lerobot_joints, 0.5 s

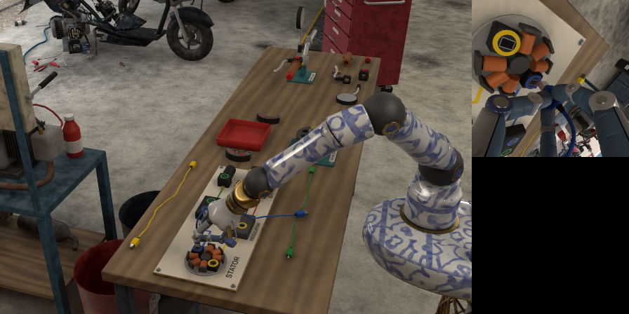R joints -54 44 -30 94 -4 14 40, 640 270 931, 62 1 -79, 79 0 62, 7, tips 0 -7 143, 14 2 144, -13 4 145. Torso joints 534. Base. Camera 235 1344 1857, 24 -83 -51, -96 -28 0
{"j1.pos": -53.7, "j2.pos": 44.2, "j3.pos": -30.4, "j4.pos": 94.0, "j5.pos": -3.7, "j6.pos": 13.8, "j7.pos": 40.3, "grip.pos": 5, "thumb_x.pos": 0.0, "thumb_y.pos": -6.7, "thumb_z.pos": 142.7, "index_x.pos": 13.6, "index_y.pos": 2.2, "index_z.pos": 143.9, "middle_x.pos": -12.7, "middle_y.pos": 3.7, "middle_z.pos": 145.0, "t1.pos": 534.2, "forward.pos": 0.0, "left.pos": 0.0, "turn_left.pos": 0.0}

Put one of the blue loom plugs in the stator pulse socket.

{"j1.pos": -54.2, "j2.pos": 44.8, "j3.pos": -31.4, "j4.pos": 95.8, "j5.pos": -4.2, "j6.pos": 10.4, "j7.pos": 40.4, "grip.pos": 7, "thumb_x.pos": -1.0, "thumb_y.pos": -6.7, "thumb_z.pos": 143.6, "index_x.pos": -14.3, "index_y.pos": 0.2, "index_z.pos": 127.9, "middle_x.pos": 18.3, "middle_y.pos": -4.3, "middle_z.pos": 123.0, "t1.pos": 534.2, "forward.pos": 0.1, "left.pos": 0.0, "turn_left.pos": 0.0}
